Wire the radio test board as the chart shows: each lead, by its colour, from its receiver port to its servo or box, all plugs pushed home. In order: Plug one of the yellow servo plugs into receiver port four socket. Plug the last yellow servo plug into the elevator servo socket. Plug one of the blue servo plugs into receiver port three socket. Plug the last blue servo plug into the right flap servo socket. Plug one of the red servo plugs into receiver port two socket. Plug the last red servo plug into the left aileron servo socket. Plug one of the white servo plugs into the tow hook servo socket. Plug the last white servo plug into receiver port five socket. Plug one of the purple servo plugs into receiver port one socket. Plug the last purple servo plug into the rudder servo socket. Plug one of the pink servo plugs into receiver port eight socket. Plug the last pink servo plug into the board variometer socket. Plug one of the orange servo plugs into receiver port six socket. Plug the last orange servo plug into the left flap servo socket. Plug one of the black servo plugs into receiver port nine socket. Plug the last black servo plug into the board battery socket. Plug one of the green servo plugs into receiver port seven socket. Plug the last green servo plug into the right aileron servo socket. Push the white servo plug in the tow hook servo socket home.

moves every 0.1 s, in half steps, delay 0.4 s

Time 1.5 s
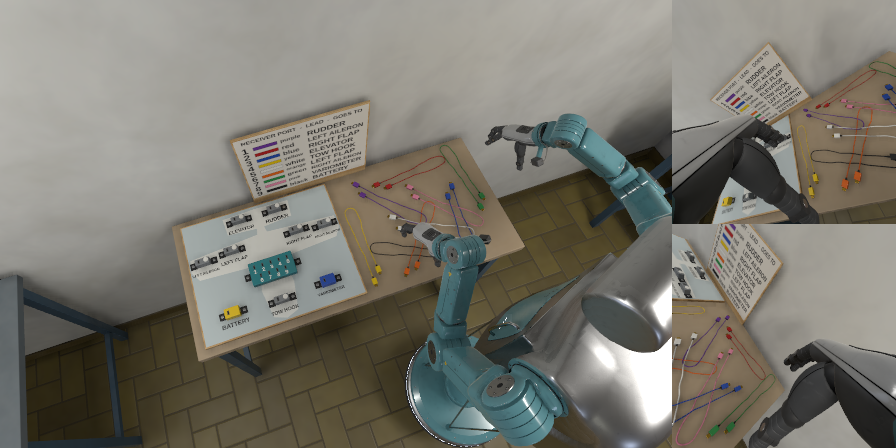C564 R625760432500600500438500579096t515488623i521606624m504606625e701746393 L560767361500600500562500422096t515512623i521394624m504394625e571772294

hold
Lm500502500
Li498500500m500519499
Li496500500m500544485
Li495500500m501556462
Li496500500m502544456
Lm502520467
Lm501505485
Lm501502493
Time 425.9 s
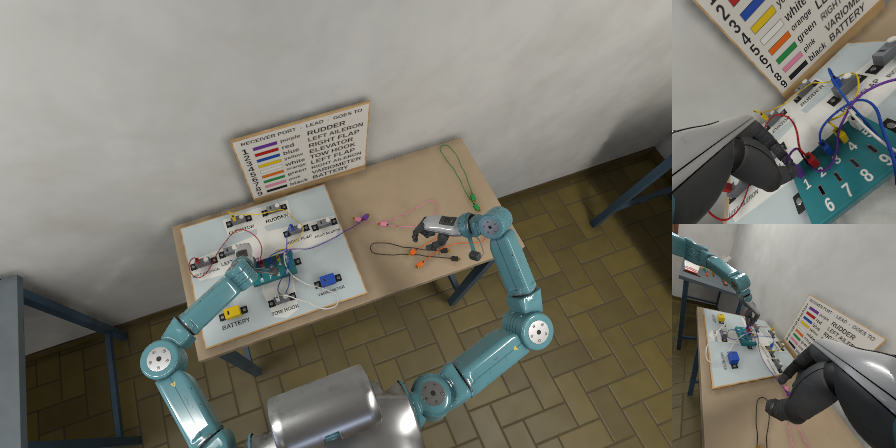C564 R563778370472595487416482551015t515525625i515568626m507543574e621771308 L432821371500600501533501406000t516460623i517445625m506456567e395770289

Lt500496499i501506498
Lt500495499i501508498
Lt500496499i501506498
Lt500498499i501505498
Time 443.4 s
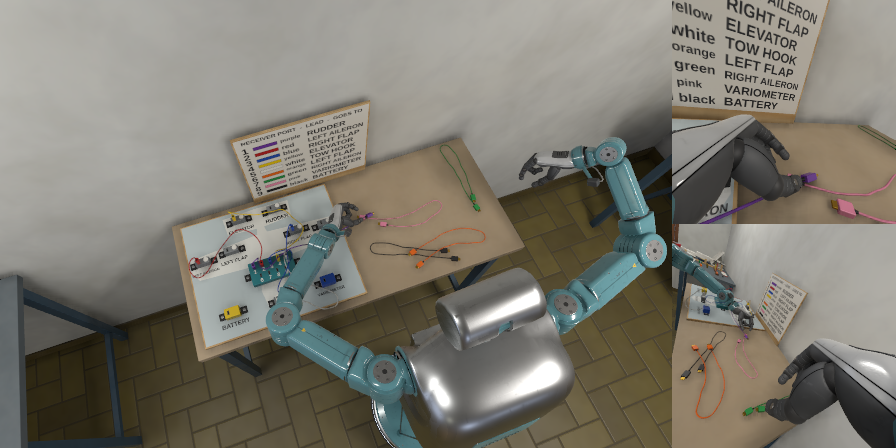C564 R648778420472595486415482550015t515525625i515568626m507543574e707771360 L520829418574560531536504407015t515474624i515432625m506457574e467788315

L518508504499488521500
L517512503500494514500
L515520502501498506500
L511522502
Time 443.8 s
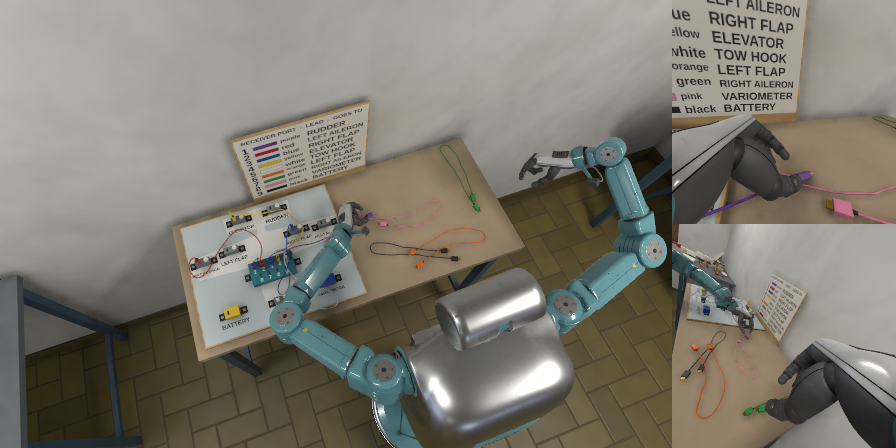C564 R648778420472595486415482550015t515525625i515568626m507543574e707771360 L524830419558572537544510411015t515474624i515432625m506457574e470794318

L506518501e504504505
L502512501
hold
hold
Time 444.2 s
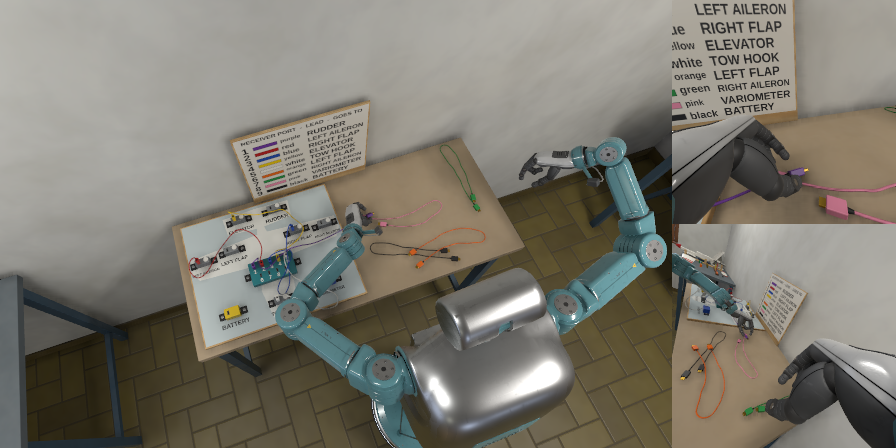C564 R648778420472595486415482550015t515525625i515568626m507543574e707771360 L528833420550577540547514413015t515474624i515432625m506457574e473797320

hold
Lt499497500i500503500
hold
Lt499497500i500503500
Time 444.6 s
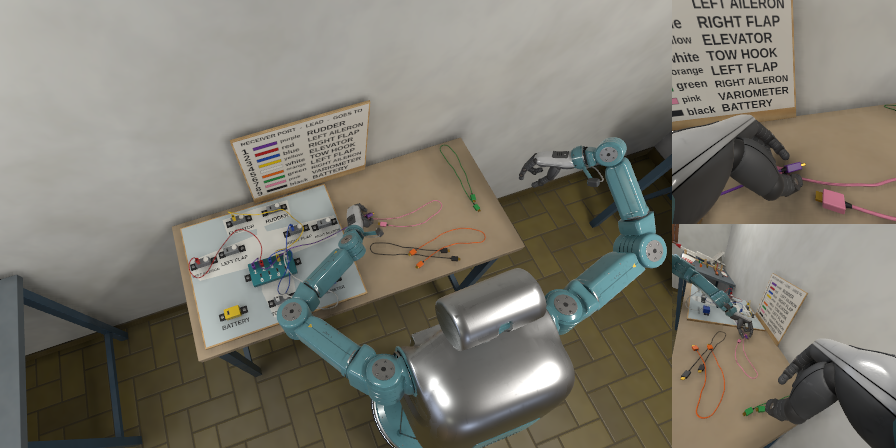C564 R648778420472595486415482550015t515525625i515568626m507543574e707771360 L528834420551577540547514413014t516474624i515432625m506457574e473797320

Lt499497500i500503500
Lt499497500i500503500
Lt499497500i500503500
Lt499496500i500504500
hold
Lt498496500i500504500
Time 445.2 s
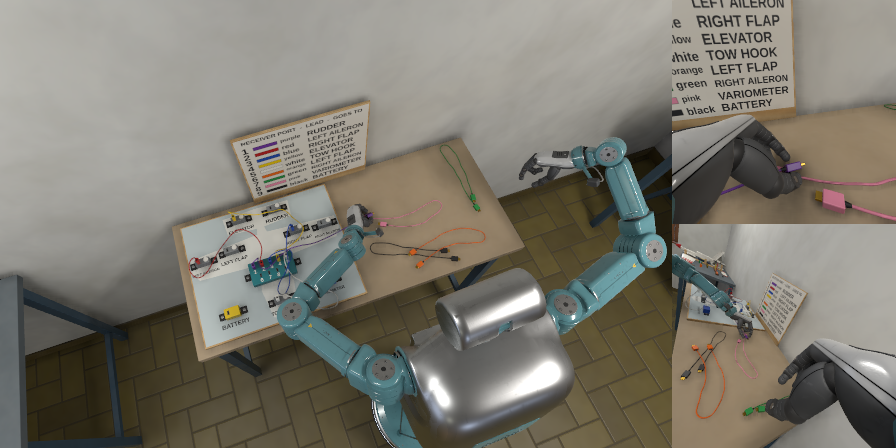C564 R648778420472595486415482550015t515525625i515568626m507543574e707771360 L528835420551577540547514413010t517471624i516435625m506457574e473797320

Lt498496500i500504500
Lt498496500i500504500
Lt498495500i500499500
Lt499496499i501504499
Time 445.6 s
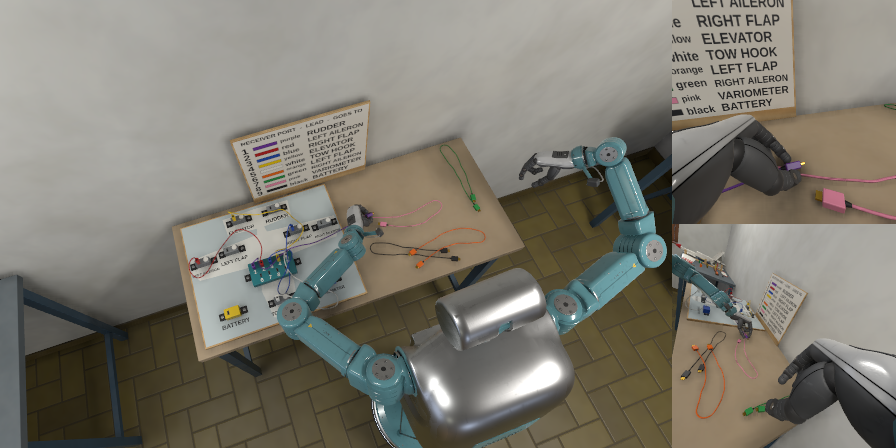C564 R648778420472595486415482550015t515525625i515568626m507543574e707771360 L528835420551577540547514413005t517467624i516439625m506457574e473797320

Lt499491497i502510497m500500498
Lt499487495i502515495m500500497
Lt499491497i501511497m500500497
Lt499495498i501506498m500500497
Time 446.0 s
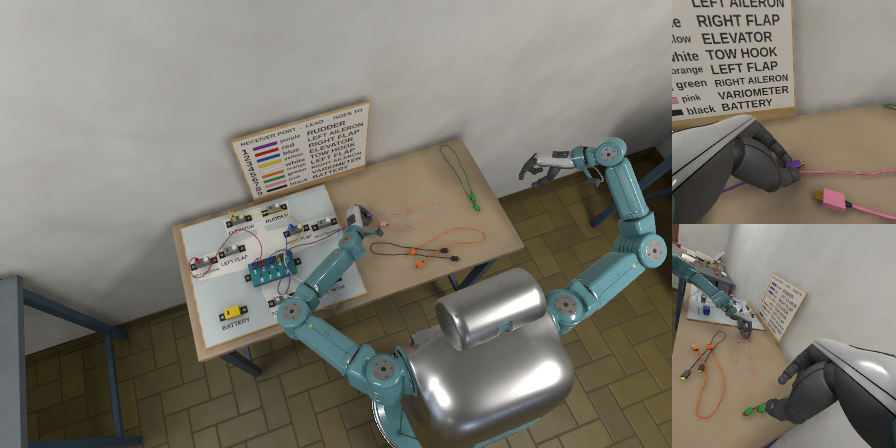C564 R648778420472595486415482550015t515525625i515568626m507543574e707771360 L528835420551577540547514413001t517464625i516440626m506457574e473797320

Lm500500497
Lm500500497
Lm500500497
hold
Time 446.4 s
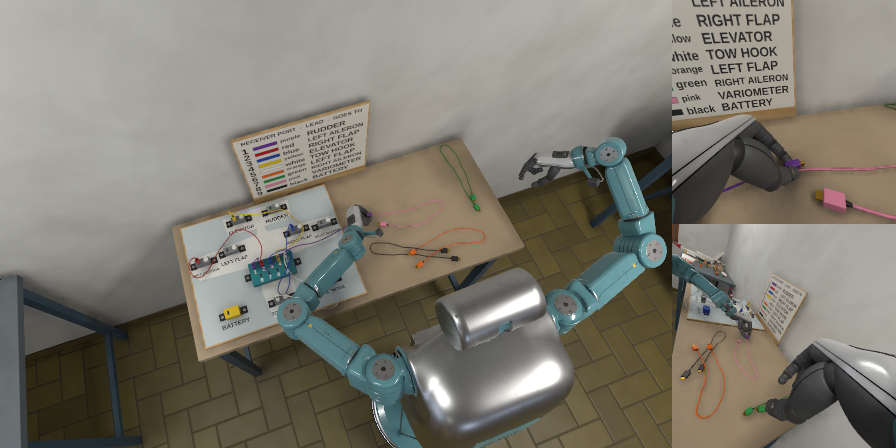C564 R648778420472595486415482550015t515525625i515568626m507543574e707771360 L528835420550577540547514413000t517463624i516442625m506456571e473797320

Lm500500497
Lt499494498i501507498m500499498
Lt499491497i501510497m500499498
Lm500499498
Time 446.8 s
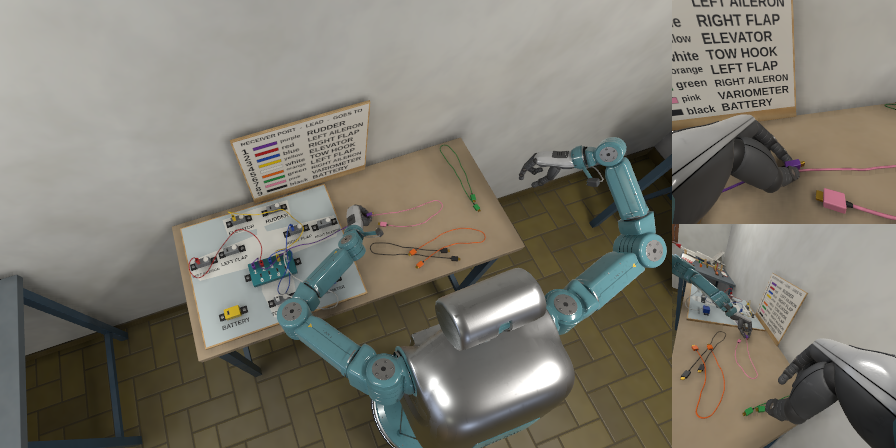C564 R648778420472595486415482550015t515525625i515568626m507543574e707771360 L528835420550577540547514413000t517463624i516442625m507456568e473797320

Lt499490497m500500498
Lm500500498
hold
hold
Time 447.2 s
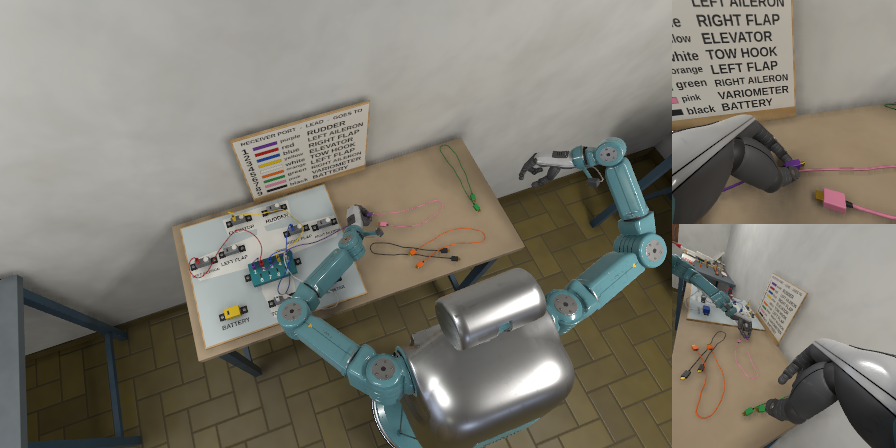C564 R648778420472595486415482550015t515525625i515568626m507543574e707771360 L528835420550577540547514413000t517463624i516442625m507455566e473797320

L500492500
L500484500
L500472500
L500464500
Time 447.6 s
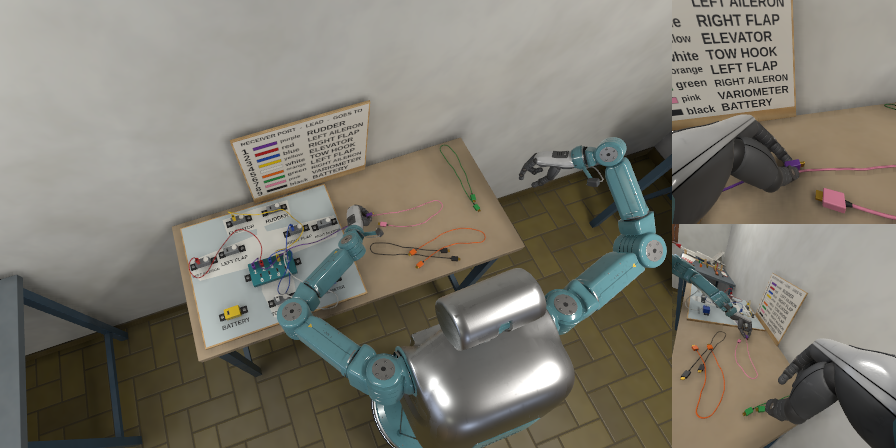C564 R648778420472595486415482550015t515525625i515568626m507543574e707771360 L528835420550577540547514413000t516463624i516442626m507455563e473797320

L502458501
L502456501
L500472500
hold
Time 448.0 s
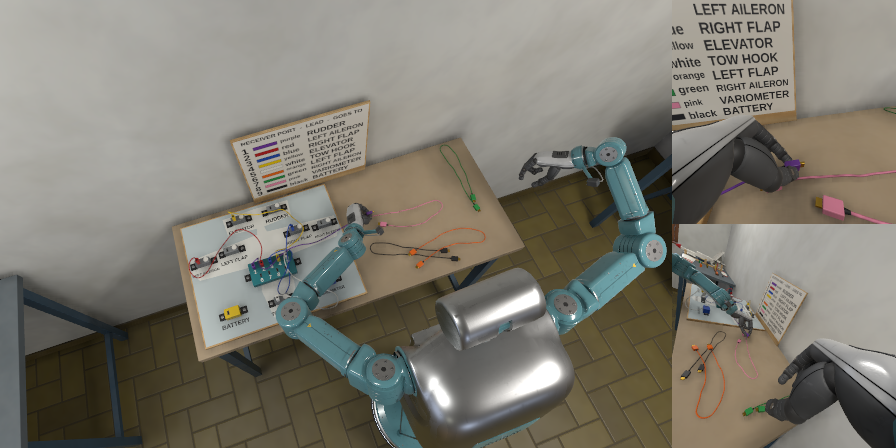C564 R648778420472595486415482550015t515525625i515568626m507543574e707771360 L528830420550577540547514413000t516463624i516442626m507455563e472794320

hold
hold
hold
L498478499
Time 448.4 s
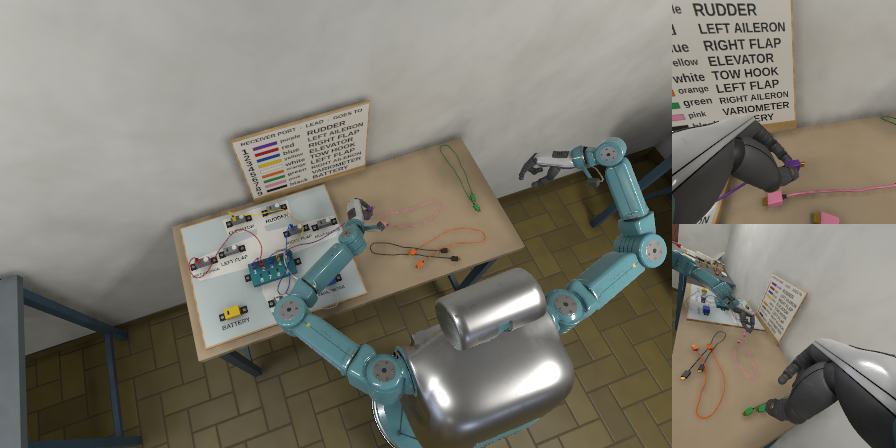C564 R648778420472595486415482550015t515525625i515568626m507543574e707771360 L528824420550577540547514413000t516463624i516442626m507455563e471791321

L496456500
L491438499502506508500e490456501
L486434500504512517500e488444500
L481442500505518522500
L478456498506520525500
L473466497507522526500
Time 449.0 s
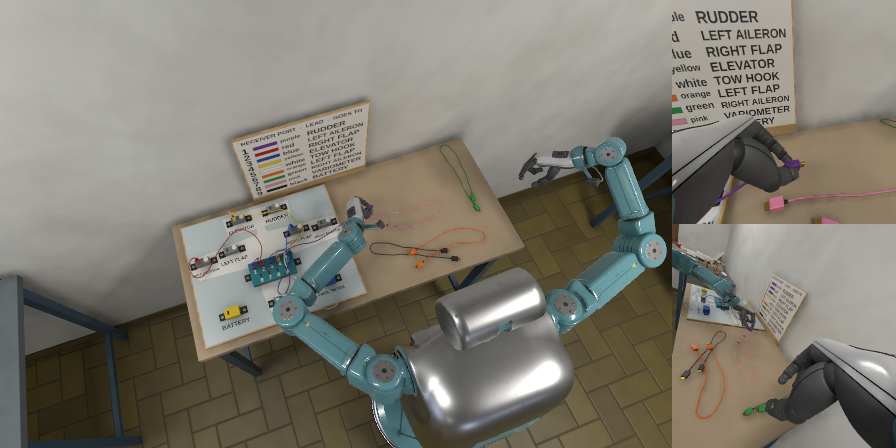C564 R648778420472595486415482550015t515525625i515568626m507543574e707771360 L528818420550577540546515413000t516463624i516442626m507455563e470786321

L473472497509522527500
L473478497508522529500
L473484497508522529500
L473486497509522527500
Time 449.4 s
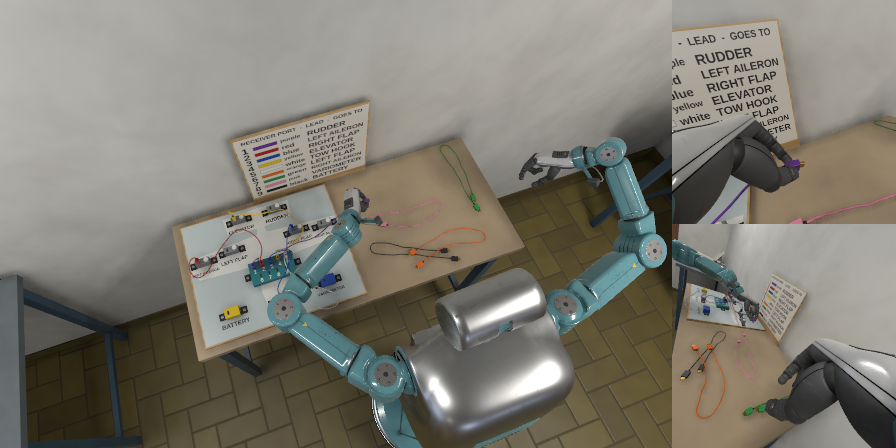C564 R648778420472595486415482550015t515525625i515568626m507543574e707771360 L523806420542583537531526408000t516463624i516442626m507455563e468777319

L472490496506522528500
L471492498506522528500
L469494497508522529500
L470496495508524529500
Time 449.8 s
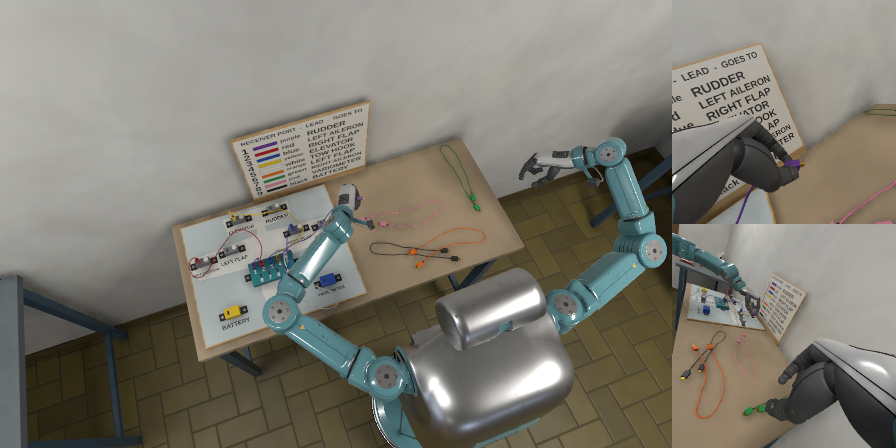C564 R648778420472595486415482550015t515525625i515568626m507543574e707771360 L517802419530588537509536407000t516463624i516442626m507455563e465773316

L470498495508524529500
L469500497508522529500
L467500496508522529500e496486491
L468500494508524529500
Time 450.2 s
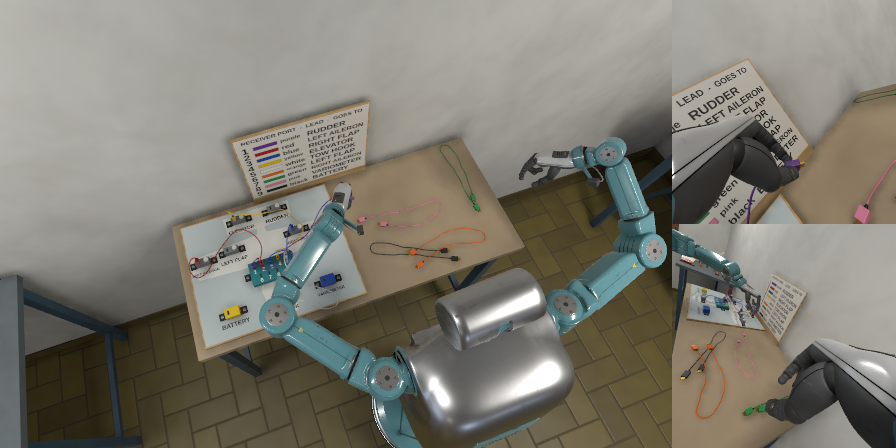C564 R648778420472595486415482550015t515525625i515568626m507543574e707771360 L510801419517591539486541410000t516463624i516442626m507455563e464769314

L467502496508522529500
L467504496508522529500
L465504495508522529500
L465504495508524529500
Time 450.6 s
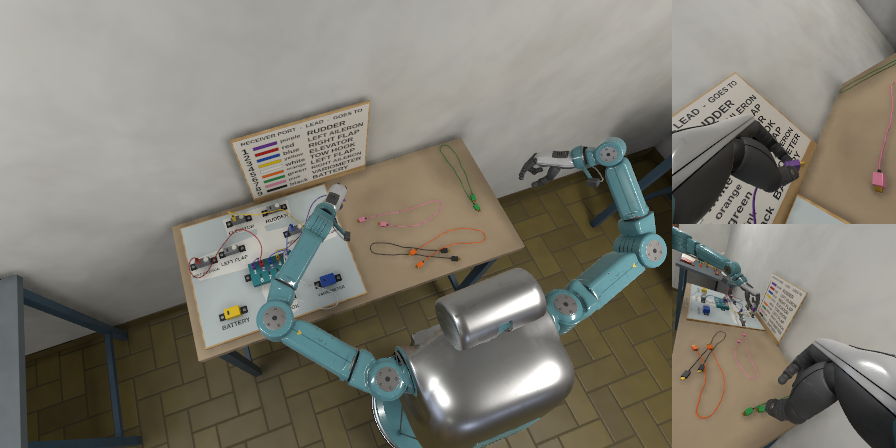C564 R648778420472595486415482550015t515525625i515568626m507543574e707771360 L503800418505590542462541417000t516463624i516442626m507455563e463767311

L463504496507524530500
L463504496507522530500
L461504495508522529500
L461504495508522529500
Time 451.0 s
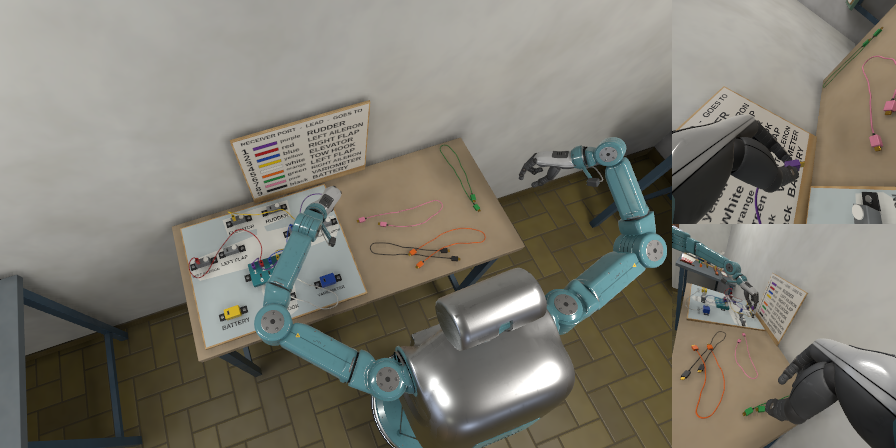C564 R648778420472595486415482550015t515525625i515568626m507543574e707771360 L495801418494587548441536428000t516463624i516442626m507455563e462768309

L461502495508522529500
L458500495508522529500
L455498493508522529500
L452494494506522528500
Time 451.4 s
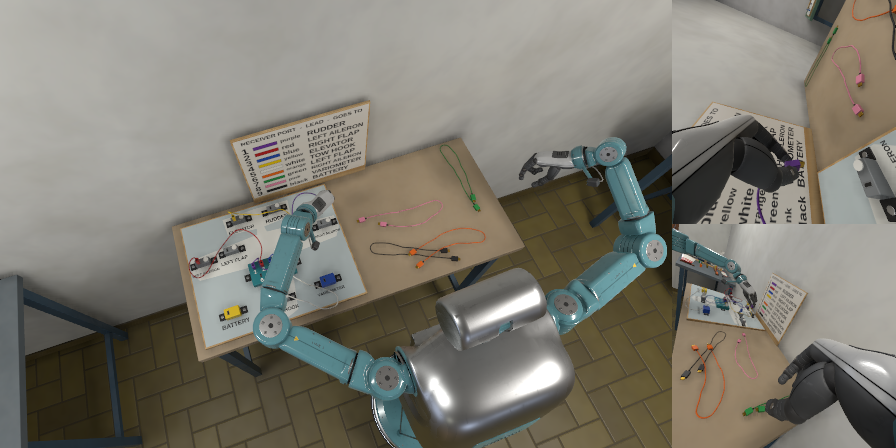C564 R648778420472595486415482550015t515525625i515568626m507543574e707771360 L486801417485582555423526441000t516463624i516442626m507455563e461771308

L452490494506520525500e499496497
L472492496505512515500
L489496498
hold
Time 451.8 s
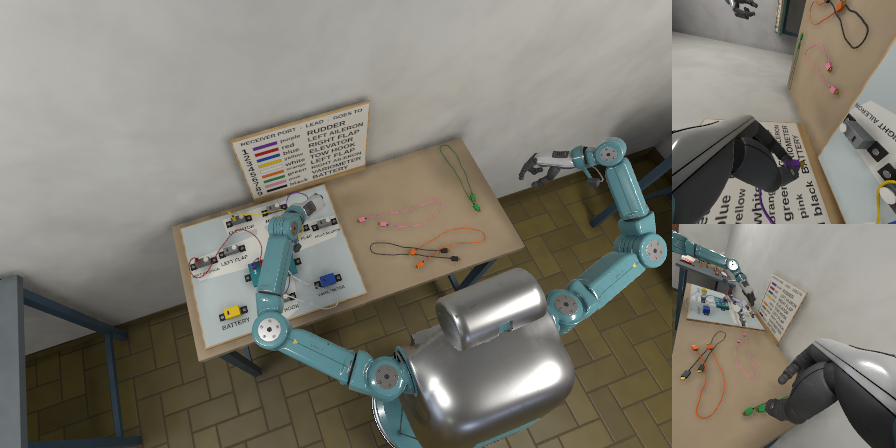C564 R648778420472595486415482550015t515525625i515568626m507543574e707771360 L477801416478574563411511456000t516463624i516442626m507455563e461773307

hold
hold
hold
B502504500
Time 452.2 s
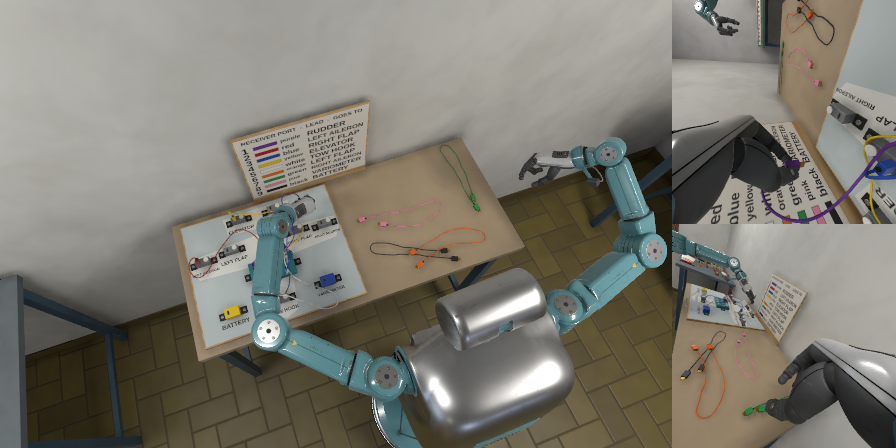C564 R648778420472595486415482550015t515525625i515568626m507543574e707771360 L472800415477570567407505463000t516463624i516442626m507455563e460772306

B509513500
B518526500
L493506503 B526536500
B529541500
B528540500
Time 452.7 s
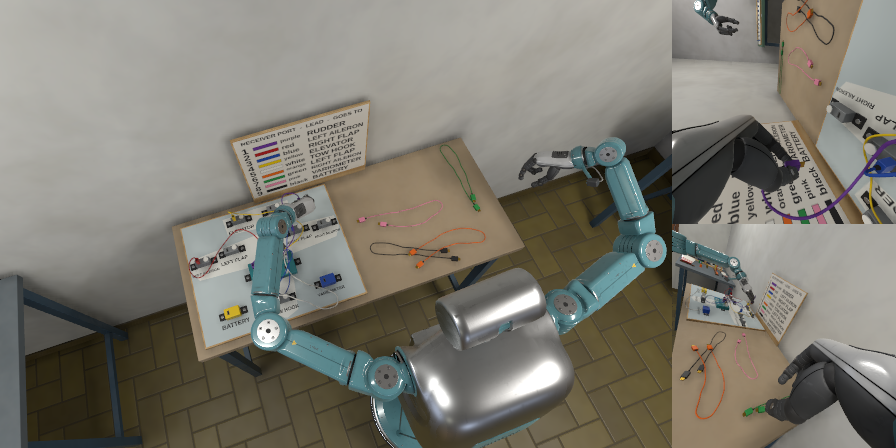C564 R647778420472595487415482550015t515525625i515568626m507543574e707771360 L471799416476570567407504463000t516463624i516442626m507455563e460772306

B523533500
B515522500
B506509500
hold
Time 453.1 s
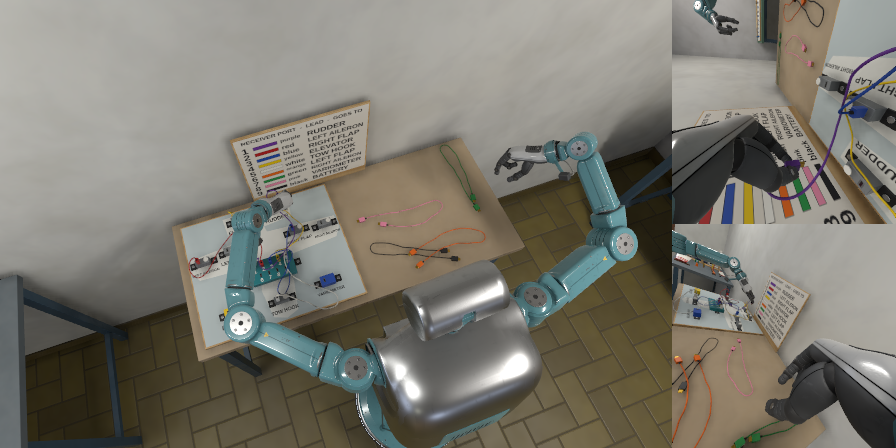C564 R625778427472595486415482550015t515525625i515568626m507543574e684771366 L449800422476571567407505463000t516463624i516442626m507455563e438772313

hold
hold
hold
hold
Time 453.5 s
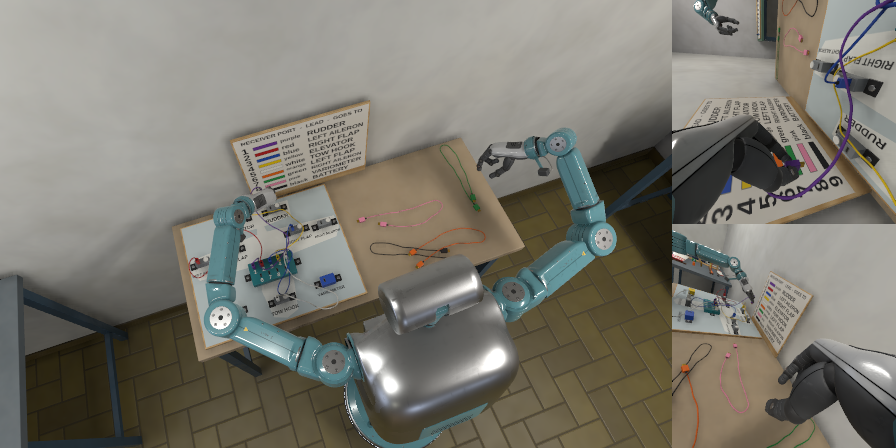C564 R618778428472595486415482550015t515525625i515568626m507543574e677771368 L442800424477571567407505463000t516463624i516442626m507455563e431772314

hold
hold
hold
L502540501
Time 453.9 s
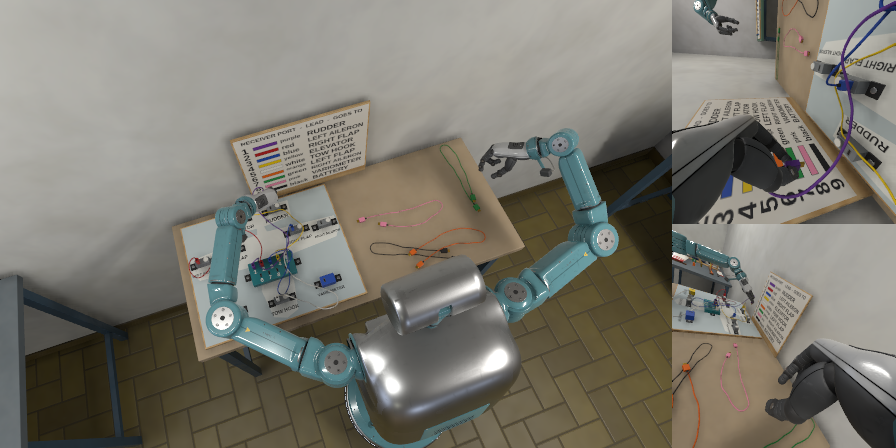C564 R618778428472595486415482550015t515525625i515568626m507543574e678771368 L442800424476570567407504463000t516463624i516442626m507455563e431772314

L503578502
L501584503
L501564503
L502548501
L502536501
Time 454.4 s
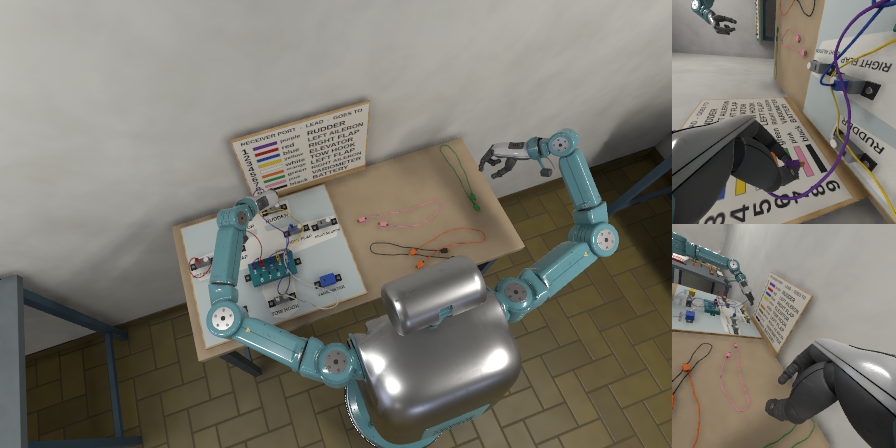C564 R618778428472595486415482550015t515525625i515568626m507543574e678771368 L442805424476571567407504463000t516463624i516442626m507455563e431774314

L500520500
hold
L501500498
hold
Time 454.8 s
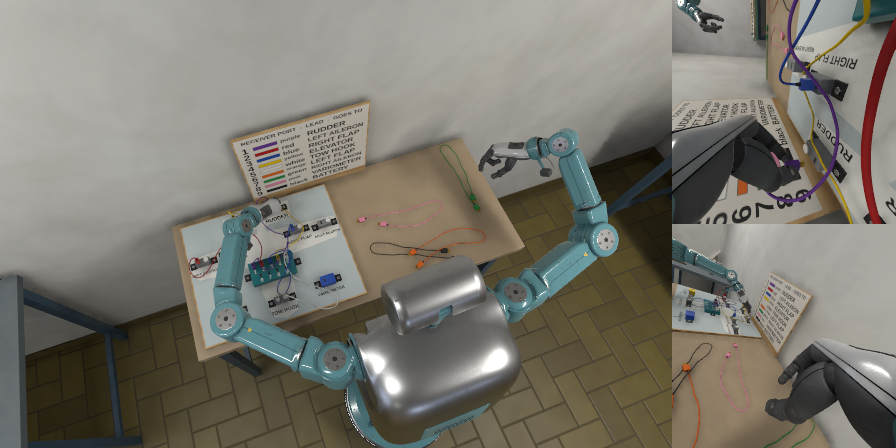C564 R618778428472595486415482550015t515525625i515568626m507543574e678771368 L443819424476570567407505463000t516463624i516442626m507455563e432782315

hold
hold
L500506500499504497500
L502512501499506494500i502511496
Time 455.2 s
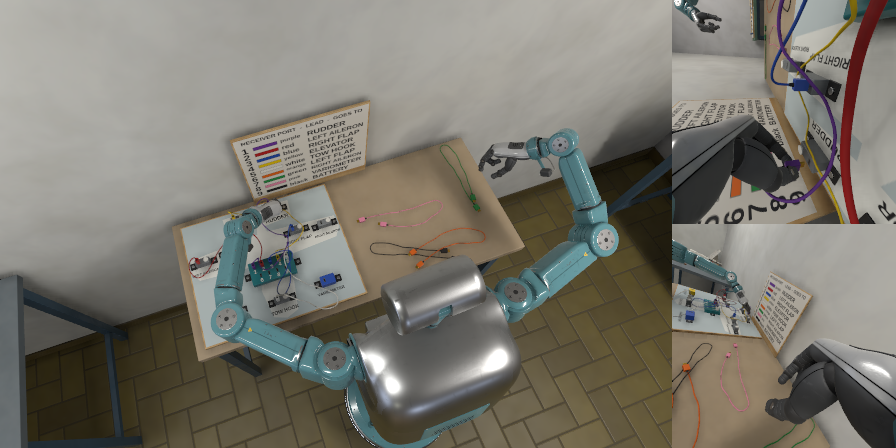C564 R618778428472595486415482550015t515525625i515568626m507543574e678771368 L443820424476570567407504463000t516463624i516442626m507455563e432782314

L501512503499504494500e504502509
L501508503498500499500
L500504500498498503500
L502502497497498505500
L498502499501498498500
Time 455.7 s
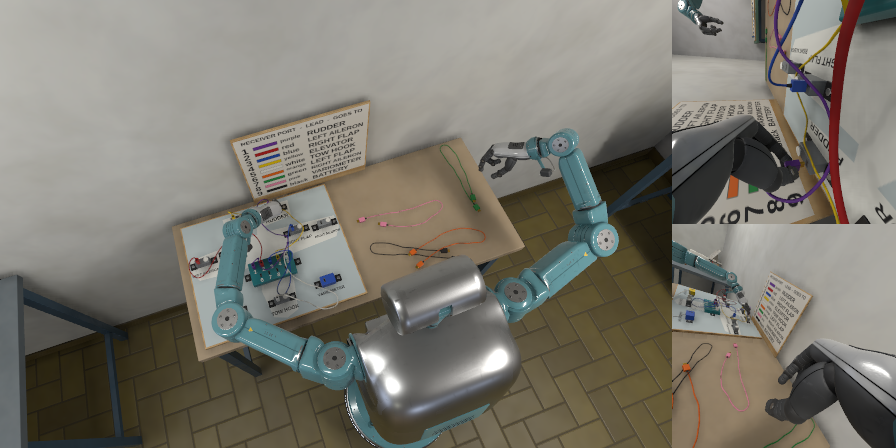C564 R618778428472595486415482550015t515525625i515568626m507543574e678771368 L443822424480571567407507465000t516463624i516442625m507455563e432783315

L496504502504498490500
L498504499501498498500
L502504497497498508500t501488496i502513495
L500504500499498502500t501485495i502515494
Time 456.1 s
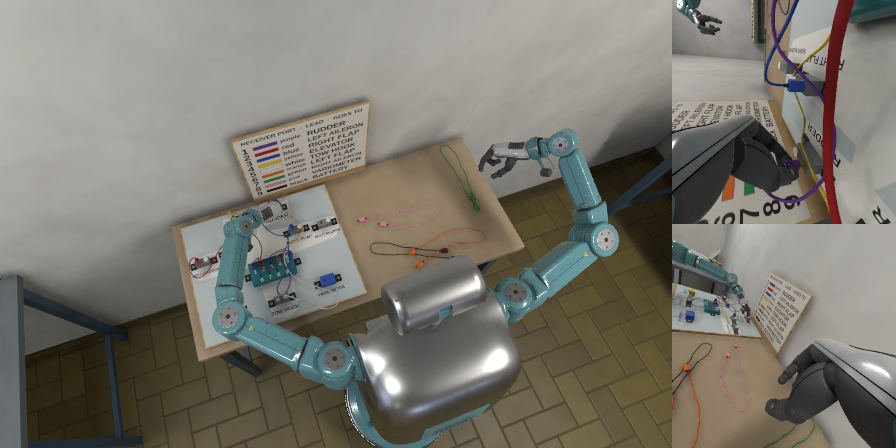C564 R618778428472595486415482550015t515525625i515568626m507543574e678771368 L443822424478572566407505464000t516463624i516443625m507455563e432782315

L498504503503498492500t501483494i503517493
L499504502501498494500t502481493i504519492
L501504498499498502500t502479492i504522491
Lt502479491i503523490
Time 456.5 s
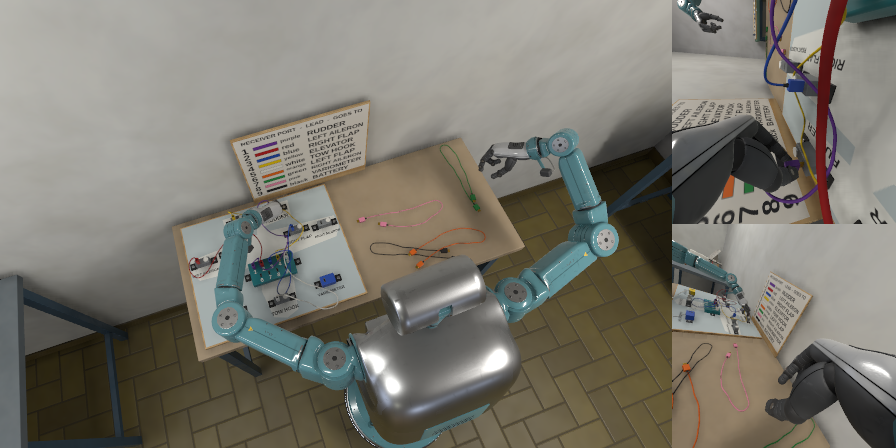C564 R618778428472595486415482550015t515525625i515568626m507543574e678771368 L443823424477572566407505463000t516463624i516443625m507455563e432783315

L498508499498498503500
Li502524489
hold
hold
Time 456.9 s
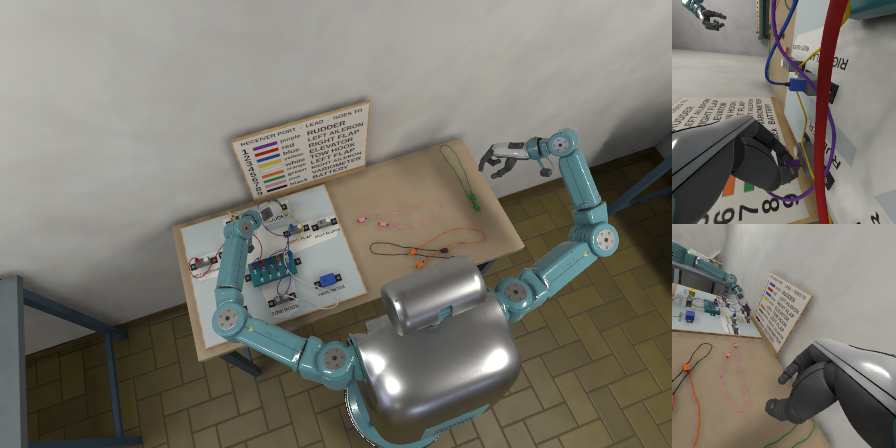C564 R618778428472595486415482550015t515525625i515568626m507543574e678771368 L443823424478572566408508461000t516461624i519442626m507455563e432783315

Lt504480492
hold
L497506501499494497500t505476489i505527487
L494508499501484494500
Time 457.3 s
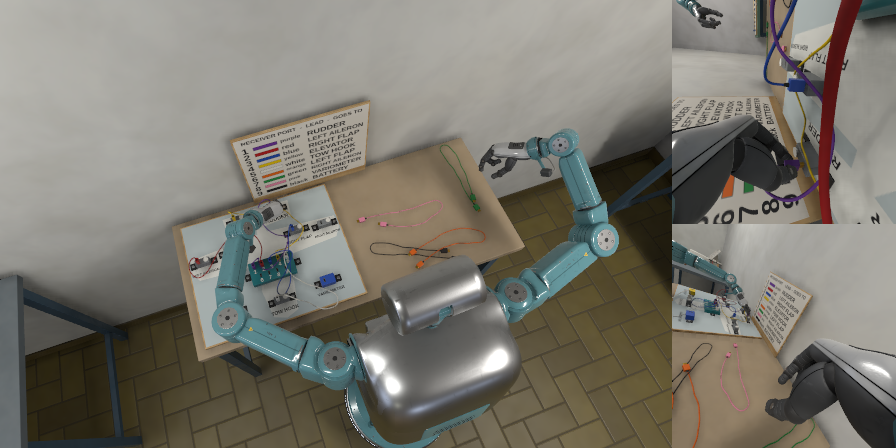C564 R618778428472595486415482550015t515525625i515568626m507543574e678771368 L443823424477571566408507460000t515461623i517442626m507455563e432783315

L494510499506478487500i505528486
L497512498507478481500
L497516498507486481500
L497516498504502486500
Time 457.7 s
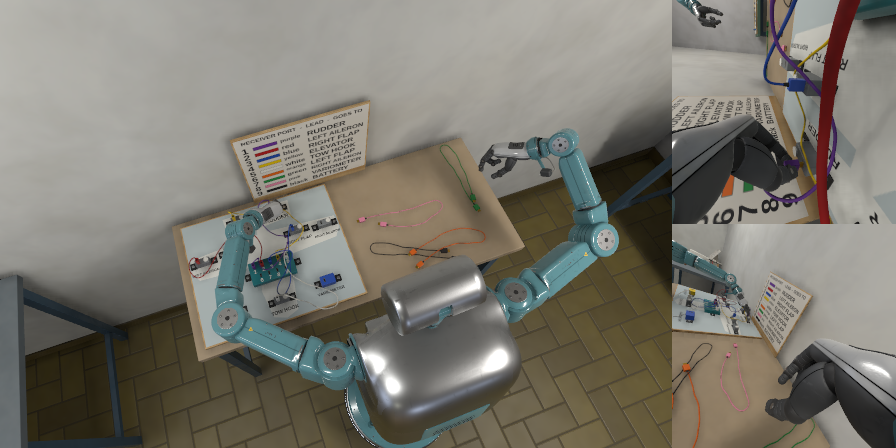C564 R618778428472595486415482550015t515525625i515568626m507543574e678771368 L443823424476572565410508457000t516461624i516442626m507455563e432782314

L495516497499512497500
L497518498495518511500
L497518501492514516500
L497518501493502512500
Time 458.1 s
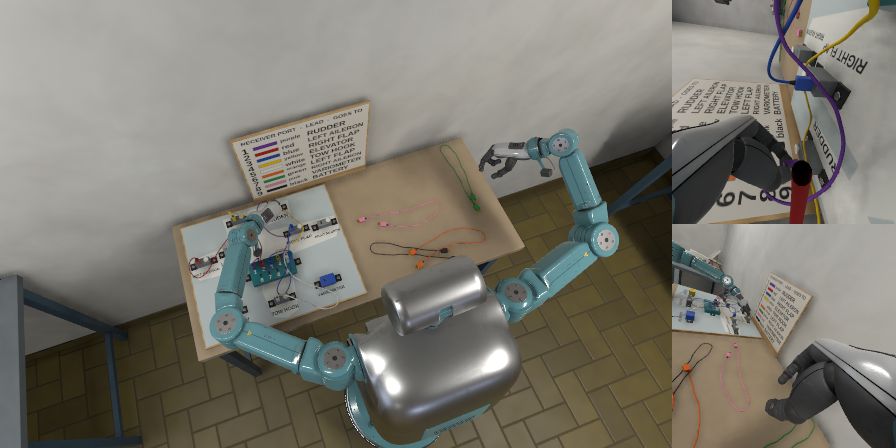C564 R618778428472595486415482550015t515525625i515568626m507543574e678771368 L442823424477571567417522448000t515461623i516442626m507455563e431785311

L497518501497490498500e497490498
L498518499501480487500
L498518499501484487500
L497518498498496499500
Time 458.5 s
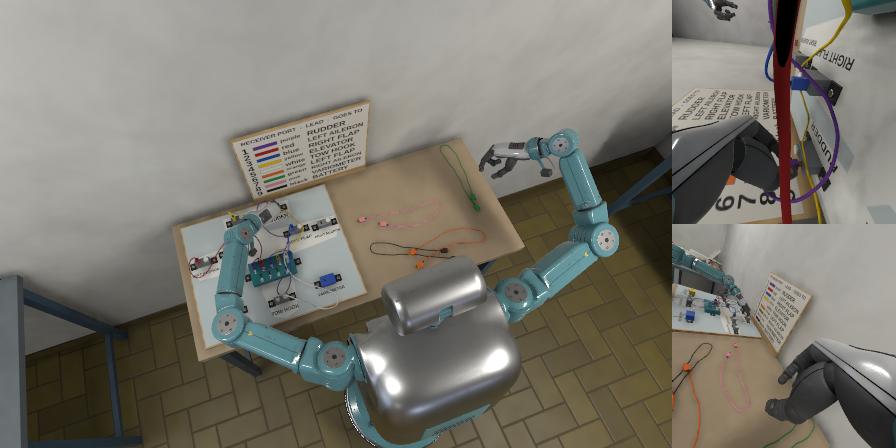C564 R618778428472595486415482550015t515525625i515568626m507543574e678771368 L442823424479571568412515456000t516460623i516442626m507455563e432785313

L497516498496508507500
L497512501495518508500
L497510501494520506500
L497508501496518507500
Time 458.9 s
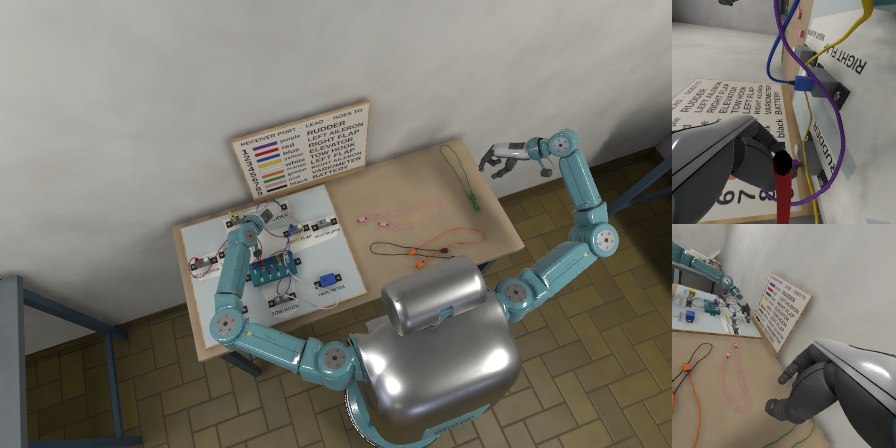C564 R618778428472595487415482550015t515525625i515568626m507543574e678771368 L442823424477571567418522448000t515460623i516442626m507455563e431784311

L500508500497512505500
L500508500
hold
hold
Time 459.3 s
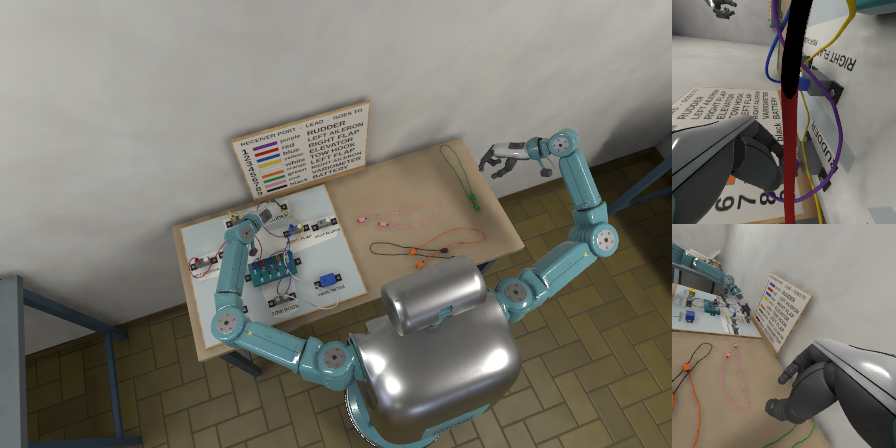C564 R618778428472595486415482550015t515525625i515568626m507543574e678771368 L442823424481571568411516457000t516460623i516442626m507455563e432786313

L502510501495490511500t505477490i505526488
L504512500497482517500t504478490
L502514497501478503500t505479491i505525489
L499514497508482484500
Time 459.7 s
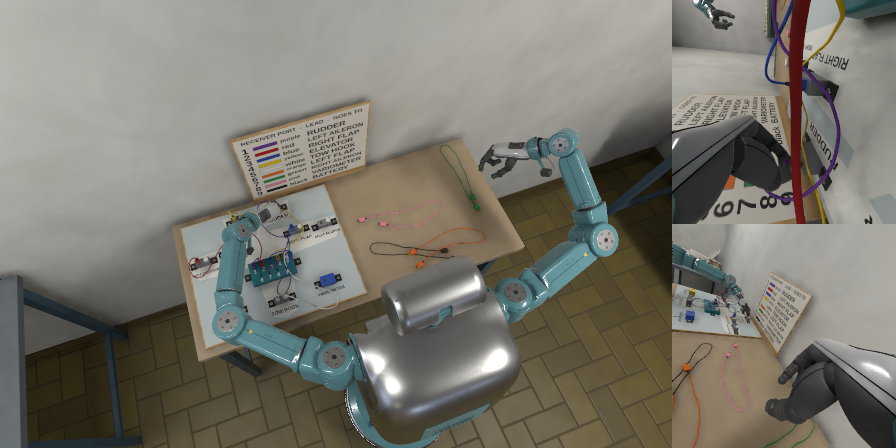C564 R618778428472595486415482550015t515525625i515568626m507543574e678771368 L442823424482571568409515460000t516461623i516442626m507455563e432786314

L496516495507498481500
L496518495504512486500t505480491i505524489
L497518498499522502500
L497518498492522516500
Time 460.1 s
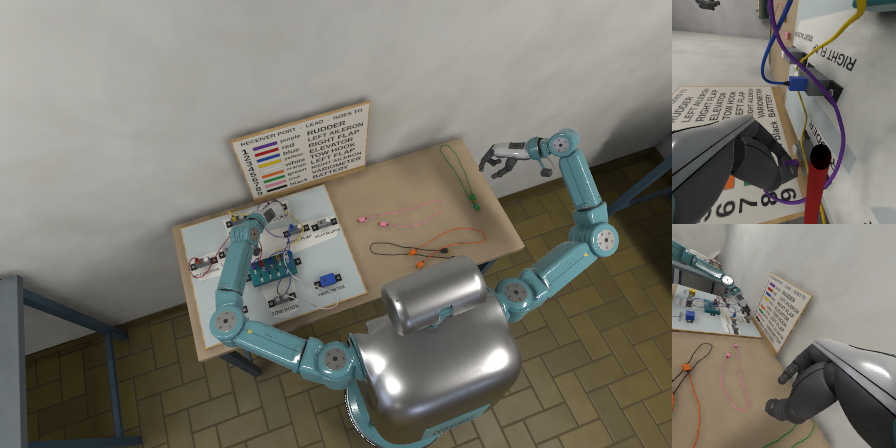C564 R618778428472595486415482550015t515525625i515568626m507543574e678771368 L443823424472569566415515449000t516461623i516442626m507455563e431783311

L497518501490512515500
L499518502493498507500t504481492
L500518500497490498500
L500518500500486493500e496494491
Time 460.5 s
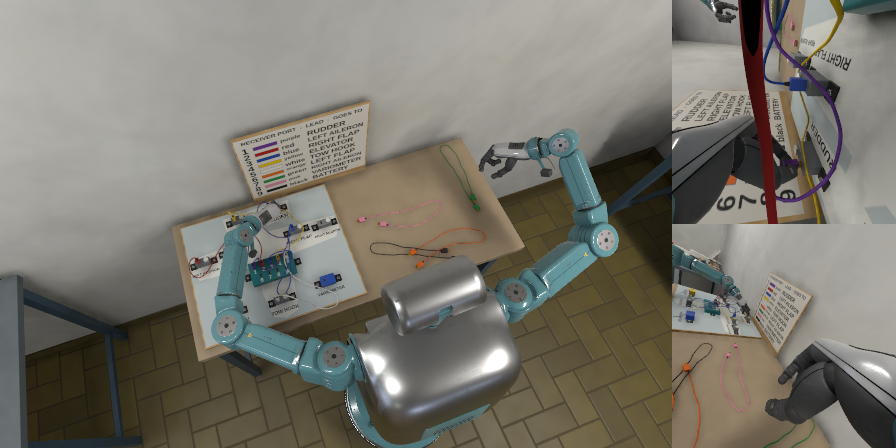C564 R618778428472595486415482550015t515525625i515568626m507543574e678771368 L442823424480569570410515459000t516460623i516442626m507455563e432787312

L500518500502484489500
L501518498502486489500
L500518500497496498500
L500518500492506509500
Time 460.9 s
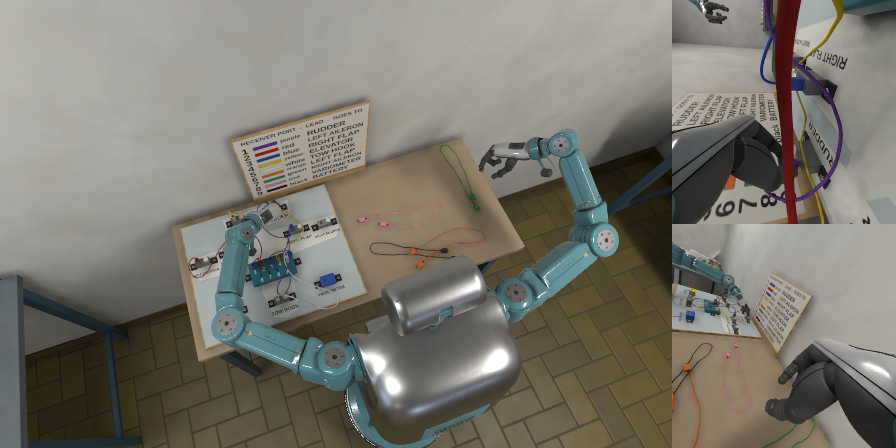C564 R618778428472595487415482550015t515525625i515568626m507543574e678771368 L442823424476569568412515455000t516461623i516442626m507455563e431785312

L500514500493516512500
L500510500495520508500
L500508500494520506500
L502508501495516504500
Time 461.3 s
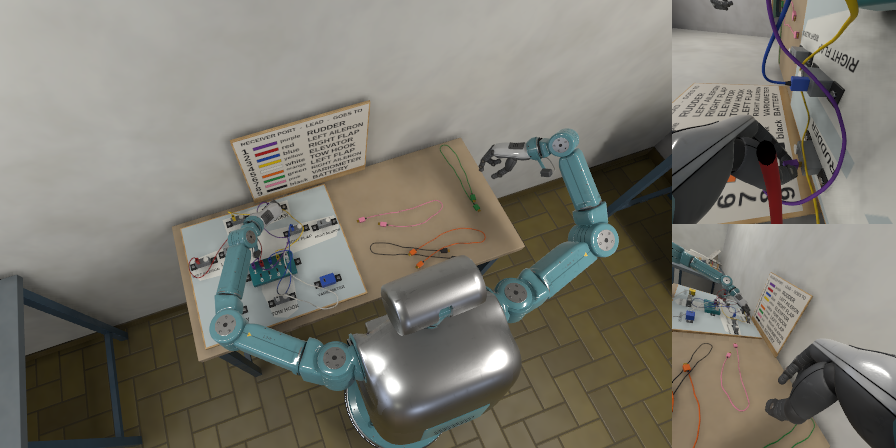C564 R618778428472595487415482550015t515525625i515568626m507543574e678771368 L442823424475569568414516451000t515461623i516442625m507455563e431784311

hold
L501508498
hold
hold
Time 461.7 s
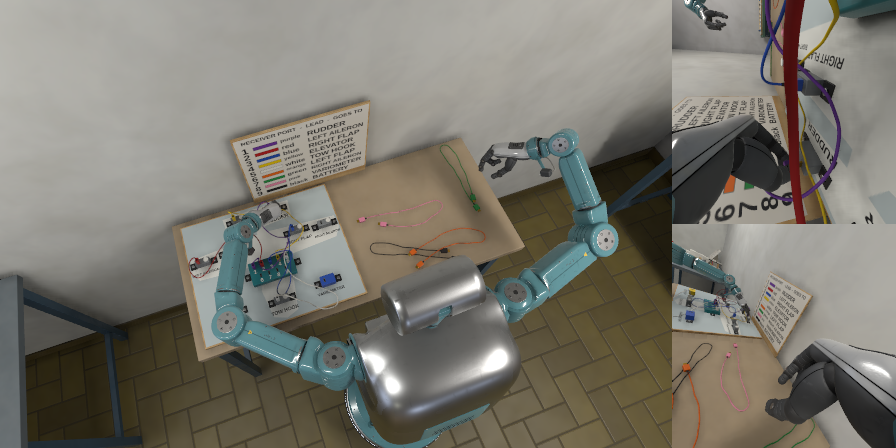C564 R618778428472595486415482550015t515525625i515568626m507543574e678771368 L442823424480570569408511463000t517461623i516442625m507455563e432785314

L502510504498492496500
L501512506494482494500
L502514504490478505500
L503514502488480519500e497456508
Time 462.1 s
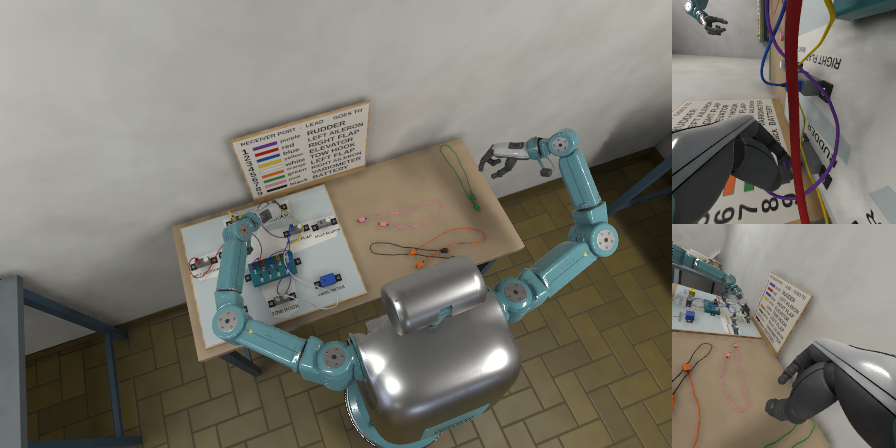C564 R618778428472595486415482550015t515525625i515568626m507543574e678771368 L442823424481570569408510463000t517461623i516442625m507455563e432786314

L498516499489496517500e501472510
L493518496493514507500
L492518495499520494500
L493518496504518486500
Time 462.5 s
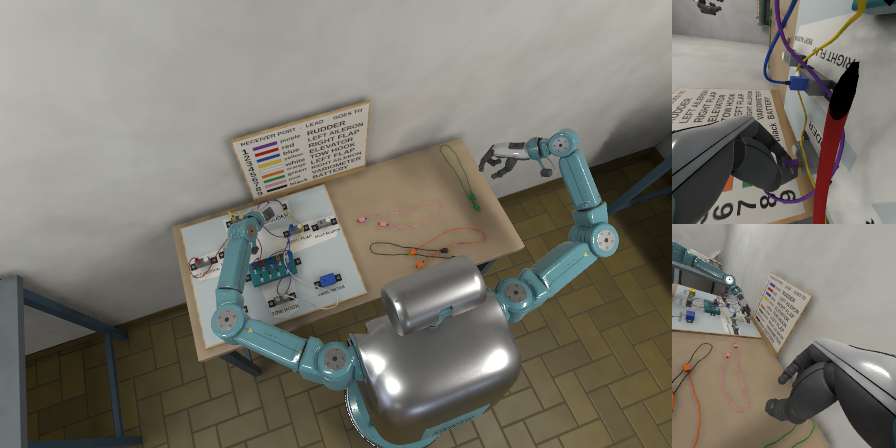C564 R618778428472595487415482550015t515525625i515568626m507543574e678771368 L443823425468571562413505451000t516461623i516442625m507455563e431780314

L492518497503516483500
L494518499503514483500
L496518502504504486500
L499518502501494491500
